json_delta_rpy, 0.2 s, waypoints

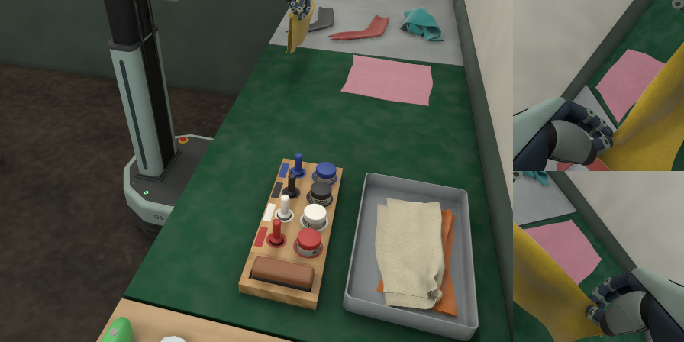R 501 -118 211, 0 0 -100, 100 1 -1, 0, tips 14 40 102, 19 52 105, 6 50 105, -8 36 47. L 499 67 210, 0 0 -100, -100 -2 0, 0, tips 13 -38 103, 20 -47 105, 5 -49 104, -8 -36 47. Base. Camera 743 -1292 681, -22 72 -66, 96 29 -1

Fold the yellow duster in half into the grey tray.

{"right": {"position": {"x": -0.1, "y": 0.2, "z": 4.3}, "thumb": {"thumb_x": 1.0, "thumb_y": 12.9, "thumb_z": -6.3}, "index": {"index_x": -1.5, "index_y": -8.3, "index_z": -3.1}, "middle": {"middle_x": -0.8, "middle_y": -9.6, "middle_z": -4.4}, "ring": {"ring_x": 0.0, "ring_y": 0.0, "ring_z": -0.1}}, "left": {"position": {"x": -0.1, "y": 0.2, "z": 4.4}, "rotation": {"roll": 0.0, "pitch": 0.1, "yaw": 0.0}, "thumb": {"thumb_x": 1.5, "thumb_y": -15.5, "thumb_z": -7.3}, "index": {"index_x": -2.2, "index_y": 10.5, "index_z": -4.2}, "middle": {"middle_x": -0.2, "middle_y": 7.1, "middle_z": -3.9}, "ring": {"ring_x": 0.0, "ring_y": 0.2, "ring_z": 0.1}}, "base": {"forward": 0.0, "left": -0.1, "turn_left": 0.0}}
